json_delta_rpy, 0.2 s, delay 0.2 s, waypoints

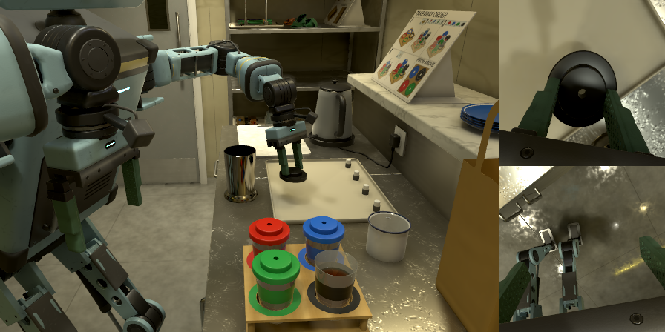R 339 -242 255, 0 0 -100, 0 -100 0, 110. L 464 347 96, 22 -13 -97, -50 -87 0, 44. Base. Camera 662 -598 517, -30 87 -40, 95 32 -1

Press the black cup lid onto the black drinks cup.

{"right": {"position": {"x": 0.6, "y": 0.3, "z": -0.6}}, "left": {"position": {"x": 19.6, "y": -41.6, "z": 29.5}, "rotation": {"roll": 0.0, "pitch": 0.1, "yaw": -0.1}, "grip": 0.38}, "base": {"forward": -0.1, "left": 0.2, "turn_left": 0.0}}
